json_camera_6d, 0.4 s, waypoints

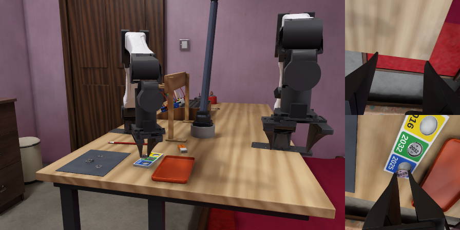R -83 113 769, 0 99 17, 96 -5 27, 19. L 270 72 607, 2 98 20, 96 4 -28, 75. Camera 304, 0 -98 -20
{"right": {"position": [-0.083, 0.113, 0.769], "rotation": [-0.273, -0.158, 0.949, 0.962, -0.050, 0.269], "gripper": 0.019}, "left": {"position": [0.270, 0.072, 0.607], "rotation": [0.286, -0.193, 0.939, 0.958, 0.041, -0.284], "gripper": 0.075}}

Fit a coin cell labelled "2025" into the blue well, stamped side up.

{"right": {"position": [-0.079, 0.123, 0.769], "rotation": [-0.276, -0.172, 0.946, 0.961, -0.051, 0.271], "gripper": 0.017}, "left": {"position": [0.270, 0.072, 0.607], "rotation": [0.286, -0.193, 0.938, 0.958, 0.041, -0.284], "gripper": 0.075}}
